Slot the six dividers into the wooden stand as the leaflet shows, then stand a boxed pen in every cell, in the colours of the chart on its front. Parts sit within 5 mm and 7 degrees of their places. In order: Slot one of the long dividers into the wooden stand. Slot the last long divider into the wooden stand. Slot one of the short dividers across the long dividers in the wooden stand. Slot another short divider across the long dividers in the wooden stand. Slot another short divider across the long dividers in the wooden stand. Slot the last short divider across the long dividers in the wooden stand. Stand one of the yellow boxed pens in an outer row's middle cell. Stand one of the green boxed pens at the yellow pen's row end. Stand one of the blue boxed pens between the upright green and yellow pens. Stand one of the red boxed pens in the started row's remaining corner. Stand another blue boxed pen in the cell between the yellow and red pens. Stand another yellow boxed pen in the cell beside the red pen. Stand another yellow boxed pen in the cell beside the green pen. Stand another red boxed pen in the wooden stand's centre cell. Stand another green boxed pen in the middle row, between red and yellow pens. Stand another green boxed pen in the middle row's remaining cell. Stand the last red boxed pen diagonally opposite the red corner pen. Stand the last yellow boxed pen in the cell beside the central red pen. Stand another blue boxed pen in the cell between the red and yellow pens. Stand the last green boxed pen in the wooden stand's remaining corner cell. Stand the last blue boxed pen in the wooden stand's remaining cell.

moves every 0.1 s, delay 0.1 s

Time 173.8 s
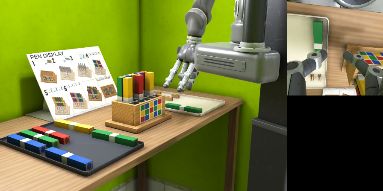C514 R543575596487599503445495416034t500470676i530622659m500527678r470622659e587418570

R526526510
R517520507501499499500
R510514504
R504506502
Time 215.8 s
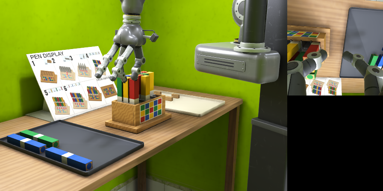C514 R486555538495600499443496418034t500470676i530624657m500527678r470625657e554411544

R483521453
R482521453501499502500
R482521453501499503500
R483521452
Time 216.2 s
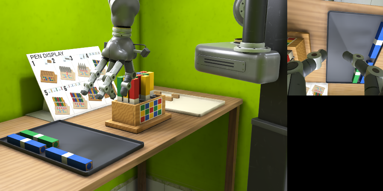C514 R478564517492600501444496417034t500470676i530624657m500527678r470625657e538416537

R483522452501499503500
R483522453
R483521453501499502500
R483521454501499503500
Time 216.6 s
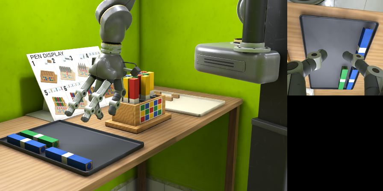C514 R470574496490599502444496417034t500470676i530624657m500527678r470625657e524423524

R483522455
R485522461500499502500
R488521469
R492516479500500502500
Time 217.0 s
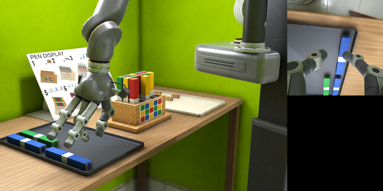C514 R464583478488599504445496417034t500470676i530624657m500527678r470625657e513433509

R496511489
R498505495
hold
R500500501
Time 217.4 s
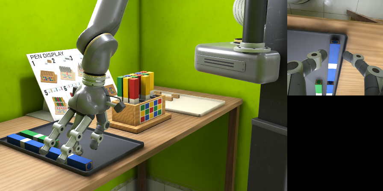C514 R460590470486599504445496417034t500470676i530624657m500527678r470625657e509438503

hold
R500501501t500502499m500498499
R500510501t500502500m500499500
R500519500
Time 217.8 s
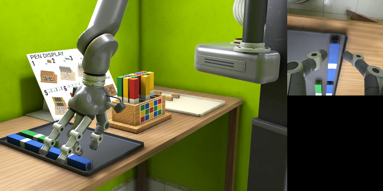C514 R460590470486599504445495416033t500470676i530624657m500527678r470625657e509438503

R500518499
R501512501
R504505505
R506501508500499500500
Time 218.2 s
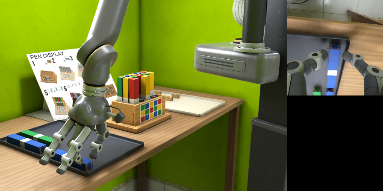C514 R460597470486599504445495417031t500472676i530624657m500526678r470625657e507443500

hold
hold
R499504499
R499508498
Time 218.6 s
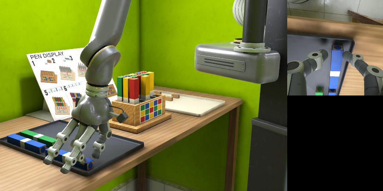C514 R462598472486599504446495416031t500472676i530624657m500526678r470625657e507442501

R499508498
R499504499
hold
R501500500
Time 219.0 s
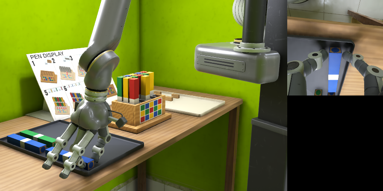C514 R461601471486599504446496416031t500472676i530624657m500526678r470625657e506444499

hold
hold
Rt500505500m500496500
Rm500495500
Rt500501500m500499500
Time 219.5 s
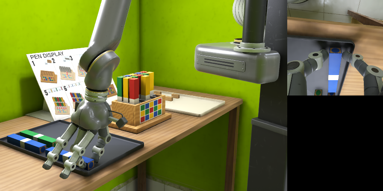C514 R461601471486599504446495416027t500474676i530624657m500525678r470625657e506444499

Rt500503499i500498502m500495499r500498502
R500497500t500504498i500495504m500494498r500493506
R498480501t500505498i500493506m500493498r500493506
R496462503i500492506r500492506
R492451507i500493505r500492506
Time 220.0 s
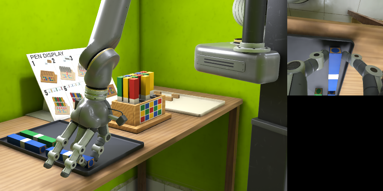C514 R461597471486599504446496416024t500476676i530620661m500523678r470619661e507442501

R488449509t500504499i500493505r500492506
R480452513i500494504r500492505
R474456518i500495504r500495503
R475458523i500495504r500496502
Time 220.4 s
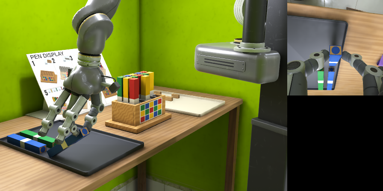C514 R455576475485599504446495416024t500476676i530611667m500523678r470610668e515431512

R482460527500501498500
R501464531499501497500
R519470535498501497500
R530476538497501497500
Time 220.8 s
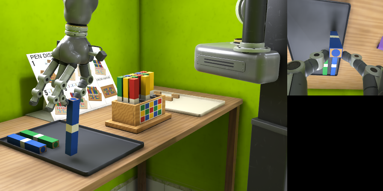C514 R449558487488599503445496416024t500476676i530607670m500523678r470606670e522424523

R533481540497501496500
R533483541498501496500
R532483541498502495500
R533483541498502495500
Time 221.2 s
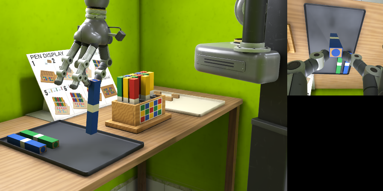C514 R463548504492600499444495417024t500476676i530607671m500523678r470606671e538415532

R533483542498501496500
R533484541498501496500
R534484542498501495500
R533487543498501495500
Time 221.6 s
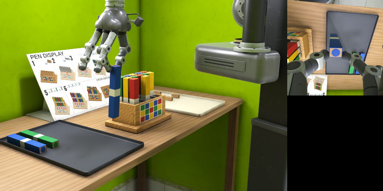C514 R477541522497600496443495418024t500476676i530607671m500523678r470606671e555408535

R533490543498501496500
R533494544
R532497546
R528500546
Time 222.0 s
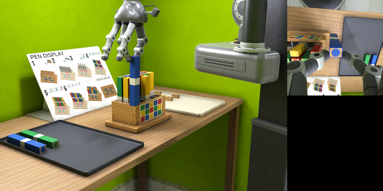C514 R492536541501600493442495419024t500476676i530607671m500523678r470606671e567404532

R521501545
R504502539
R490502530
R486502519e492507523
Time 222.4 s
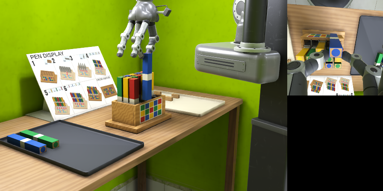C514 R500536560501600492442494419024t500476676i530606671m500523678r470606671e569404535

R489500510
R495499505
R497500502
hold
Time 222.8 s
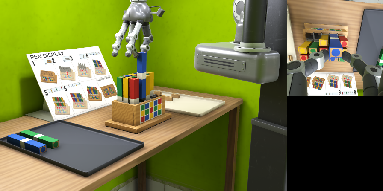C514 R495536566502600493442495419024t500476676i530606671m500523678r470606671e567407543

R500500500
hold
hold
hold
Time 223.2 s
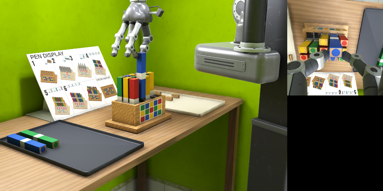C514 R495537566502600493441495419024t500476676i530606671m500523678r470606671e567407543

R500504500
R500509500
R497510502
R495509504
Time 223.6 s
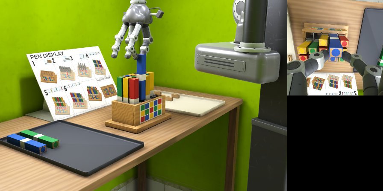C514 R495539566502600493442495419024t500476676i530606671m500523678r470606671e566407544

R497507502
R501505499
R502502498
hold
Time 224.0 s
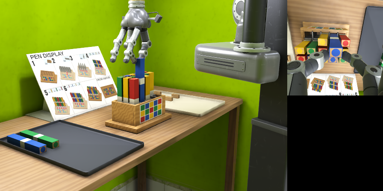C514 R494542567502600493442495419024t500476676i530606671m500523678r470606671e564409547

hold
hold
R500515500
R500529501
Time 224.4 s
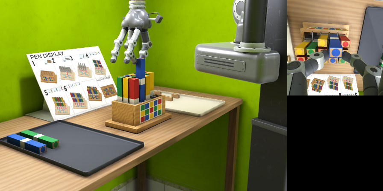C514 R494542567502600493441495419024t500476676i530606671m500523678r470606671e564409547

R499529502
R499519501
R501509499
hold
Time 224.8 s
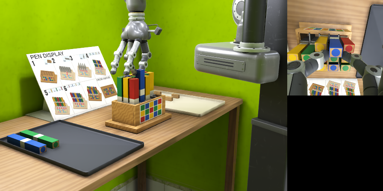C514 R494553567502600493441495419024t500476676i530606671m500523678r470606671e559413554

hold
hold
Rt500502500m500496499
Rt500499500m500499500
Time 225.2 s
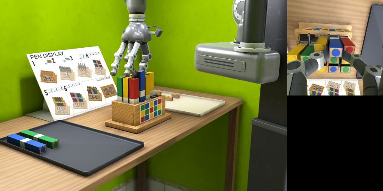C514 R494554567502600493441495419024t500476676i530606671m500523678r470606671e558413554

Rt500499500m500502500
Rt500497500m500503500
Rt500497500m500504500
Rt500497500i500501499r500501499
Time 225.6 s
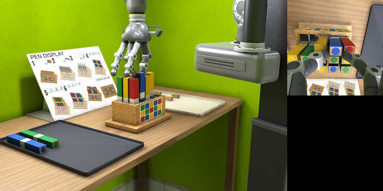C514 R494554567502600493441495419029t500473676i530606671m500525678r470606671e559413554

Ri500509494r500510494
Ri500513490r500513492
R500493500t500499500i500513490r500513491
R500481500i500509493r500508493
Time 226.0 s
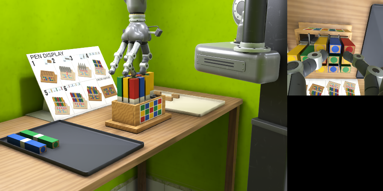C514 R494553567502600493442495419033t500471676i530616664m500528678r470617664e559413554

R493481494i500506495r500505495
R480493482501500501500r500504496
R468505474501499502500r500505496
R463511469502499502500i500501499
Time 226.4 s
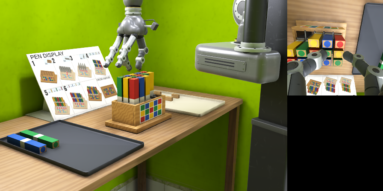C514 R488548562500600494442495419034t500471676i530623658m500528678r470620662e559411550

R463513468502499503500r500505496
R464515467502498503500r500502498
R464518469502499503500
R465521469501499504500
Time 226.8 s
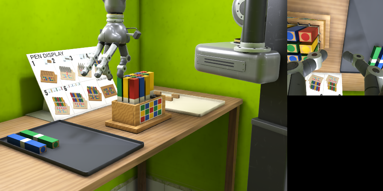C514 R472555548498600497443496418034t500471676i530624657m500528678r470623658e546416550

R465523470501499504500r500503497
R466523471502499504500
R466524471502498504500
R466525470502498504500
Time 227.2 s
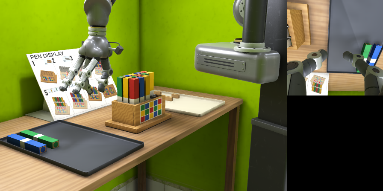C514 R456565534493600499445496417034t500471676i530624657m500528678r470622659e531424547

R467525471502499503500
R467525471502499503500
R466525471502499504500
R467524471501499504500
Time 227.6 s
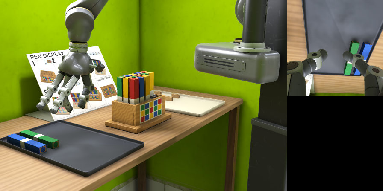C514 R443575523491600502446496416034t500471676i530624657m500528678r470622659e516434540

R471523475501499503500
R476523480501499503500
R483520486
R490515492
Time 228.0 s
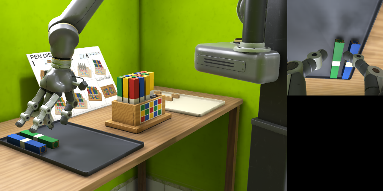C514 R430586512487599503447496415034t500471676i530624657m500528678r470622659e505446531

R495509497
hold
hold
hold
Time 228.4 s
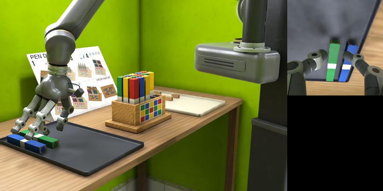C514 R427590509486599503447495415034t500471676i530624657m500528678r470622659e502450529

R500510501t500501500m500498500
R500520501
R500519500
R500511501
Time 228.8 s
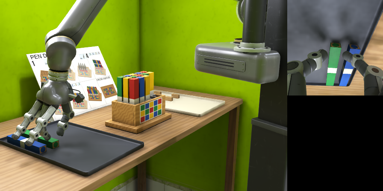C514 R427596509486599503447495415032t500471676i530624657m500526678r470622659e500453529

R504504507
R508501512
hold
R501501501
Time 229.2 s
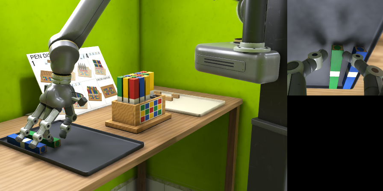C514 R429598513486599503447495415031t500471676i530624657m500526678r470622659e500454530

R499505497
R499508497
R499506499
R500504500
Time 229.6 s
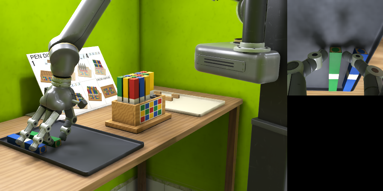C514 R429600512486599503448495415031t500471676i530624657m500526678r470622659e499455530

R500502500
hold
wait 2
Rt500506500m500495500r500502498
hold
